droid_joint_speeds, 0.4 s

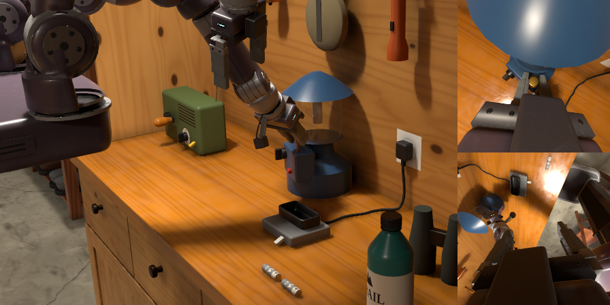R joints 10 10 4 128 32 39 32, 378 -172 1258, 12 31 -94, -91 -35 -24, 94. L joints -24 76 1 75 79 -30 -42, 639 52 1014, 65 25 -72, 35 -94 -1, 22. Torso joints 932. Camera -208 -1268 1538, 42 84 -33, 88 -47 -6

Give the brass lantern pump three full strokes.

[0.00, 0.00, 0.00, 0.00, 0.00, 0.00, 0.00, 0.00, 0.00, 0.03, 0.01, -0.03, -0.01, 0.00, 0.01, 1.00, 0.000]
